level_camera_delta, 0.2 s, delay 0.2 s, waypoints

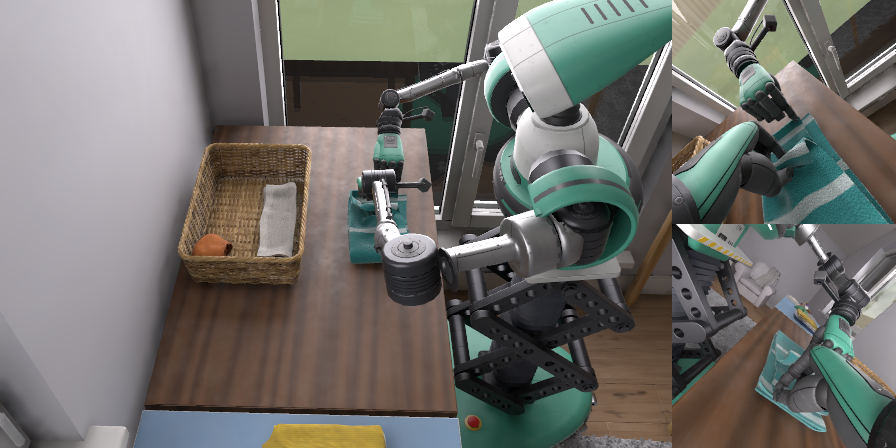R 151 1105 1187, 0 94 -35, -3 -35 -94, 0, tips 16 39 126, 18 52 126, 6 44 69, -10 40 61, -21 39 55. L 107 1095 1099, -1 100 3, -2 3 -100, 0, tips 14 -38 123, 17 -54 124, 6 -45 62, -10 -43 56, -22 -42 51. Base. Camera 1141, 0 72 69, 100 0 0

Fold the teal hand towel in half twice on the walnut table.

R518502502501500500501t501520493i501483493m500500495r500501497l500501497 L500500500t503484494i503514494m500500500r500501501l500500500 B499500500
